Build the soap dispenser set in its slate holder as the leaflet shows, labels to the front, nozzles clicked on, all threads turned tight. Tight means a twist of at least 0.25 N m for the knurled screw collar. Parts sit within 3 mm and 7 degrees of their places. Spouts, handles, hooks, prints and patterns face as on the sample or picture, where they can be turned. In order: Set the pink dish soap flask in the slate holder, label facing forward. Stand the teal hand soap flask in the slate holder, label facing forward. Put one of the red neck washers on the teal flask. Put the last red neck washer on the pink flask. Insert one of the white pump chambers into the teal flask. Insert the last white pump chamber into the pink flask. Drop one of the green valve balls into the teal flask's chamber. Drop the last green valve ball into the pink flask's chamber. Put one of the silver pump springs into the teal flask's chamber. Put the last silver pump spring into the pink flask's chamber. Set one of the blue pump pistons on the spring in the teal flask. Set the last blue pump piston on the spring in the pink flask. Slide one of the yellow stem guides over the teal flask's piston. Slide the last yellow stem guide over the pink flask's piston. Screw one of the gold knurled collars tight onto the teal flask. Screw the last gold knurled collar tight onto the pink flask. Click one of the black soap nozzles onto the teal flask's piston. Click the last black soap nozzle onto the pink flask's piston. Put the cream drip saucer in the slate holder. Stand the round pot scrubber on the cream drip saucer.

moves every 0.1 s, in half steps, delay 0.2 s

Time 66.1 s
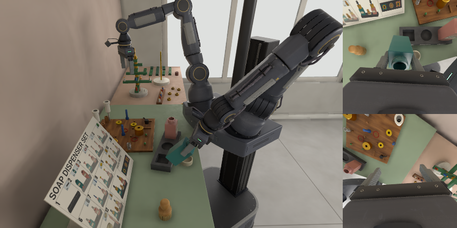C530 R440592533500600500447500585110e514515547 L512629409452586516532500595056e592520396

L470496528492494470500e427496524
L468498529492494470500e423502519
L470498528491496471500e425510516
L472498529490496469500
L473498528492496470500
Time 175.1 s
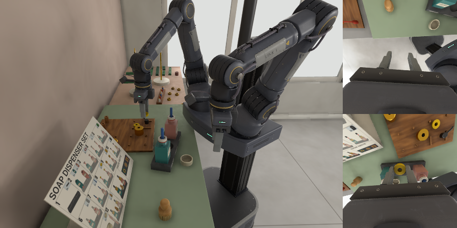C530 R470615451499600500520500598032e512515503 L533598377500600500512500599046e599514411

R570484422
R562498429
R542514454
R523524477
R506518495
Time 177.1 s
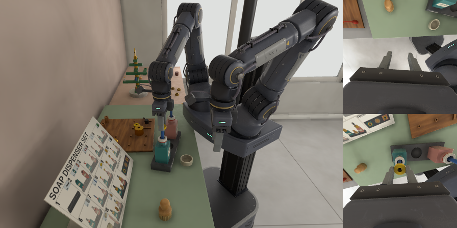C530 R490617427500600500519500598032e519518488 L533599376500600500512500599046e599514411

R502538501
R500528503
R500514503
R500506503500500500511
hold
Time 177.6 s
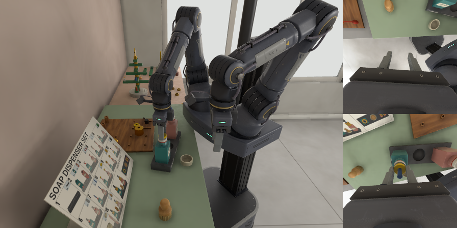C530 R491628427500600500519500598032e518521483 L533599376500600500512500599046e599514411

hold
hold
hold
hold
hold
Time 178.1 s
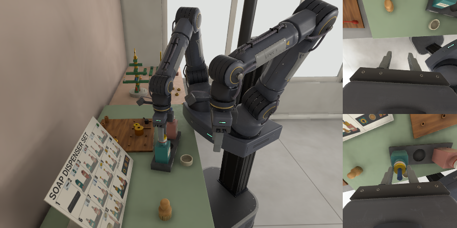C530 R491629427500600500519500598037e518522483 L533599376500600500512500599046e599514411

hold
R500480503
R500456503
R499432504
R496422512
R482436536500508500500
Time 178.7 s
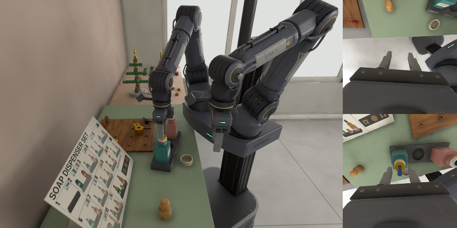C530 R491623427500600500519500598043e518520485 L533599376500600500512500599046e599514411

R467464565500518500506
R453496587500534500500
R447516595500546500500
R445530598500552500500
R449536596500552500500
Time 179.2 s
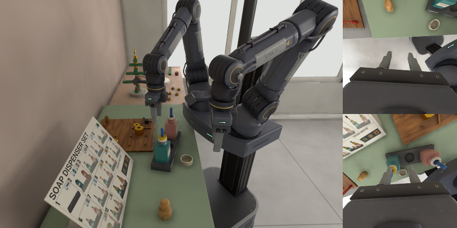C530 R483613441500600500536500593043e518515497 L533599377500600500512500599046e599514411

R449542596500554500500
R450544595500554500500
R450546592502552501500
R450550592502554501500
R452552589500552500500
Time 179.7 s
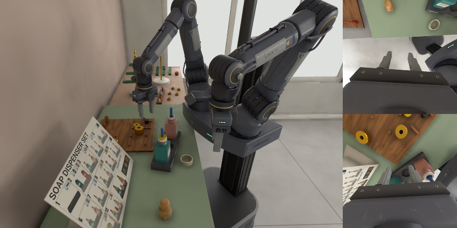C530 R471622463500600499572500570049e514514505 L533599377500600500512500599046e599514411

R452556589500554500500
R453562587500554500500
R457564582502550501500
R461570573502542501500
R469572561499532502500
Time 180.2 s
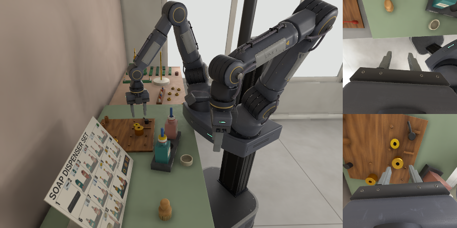C530 R457639488501600500597499524049e504517504 L533598377500600500512500599046e599514411

R481558538499518502500
R491542520
R497522505
hold
R503500500
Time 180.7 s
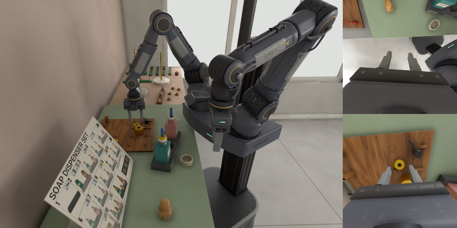C530 R451654499500600500600500504049e489526502 L533598377500600500512500599046e599514411

hold
R502502501
R500514500
R500528500
R502534501
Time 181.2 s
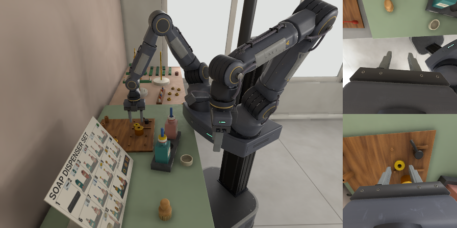C530 R451654499500600500600500504049e488527502 L533598377500600500512500599046e599514411

R502528501
R502516501
hold
hold
R502498501500500500479
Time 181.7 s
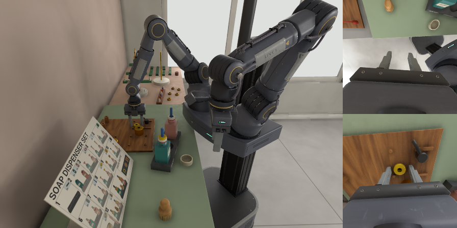C530 R451661499500600500600500504049e483531500 L533598377500600500512500599046e599514411

hold
hold
hold
hold
hold
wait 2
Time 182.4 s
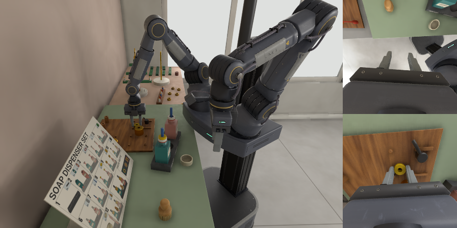C530 R451661499500600500600500504032e483531500 L533598377500600500512500599046e599514411

R502500501500500500495
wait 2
R503482500
R506462499500498500500
R519438491500488500500
R532422483500476500500
R547412475500468500500
R557412472500464500500
